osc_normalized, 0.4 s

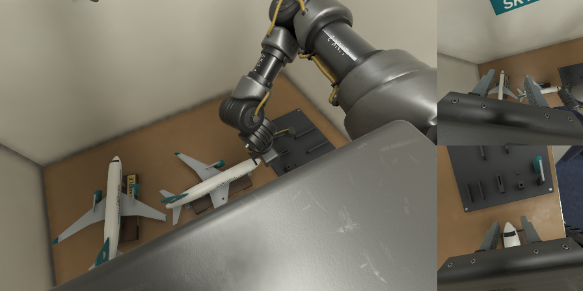R 323 -308 137, 1 -34 -94, -100 -4 0, 44. L 485 17 637, 50 5 -87, -37 -89 -26, 62. Base. Head -26 61. Camera 110 -29 766, 44 -21 -87, -44 -90 0

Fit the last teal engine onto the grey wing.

[-0.297, -0.462, -0.162, 0.000, 0.000, 0.000, 0.20, 0.000, 0.000, 0.000, 0.000, 0.000, 0.000, -0.13, 0.000, 0.000, 0.000, 0.000, 0.000]
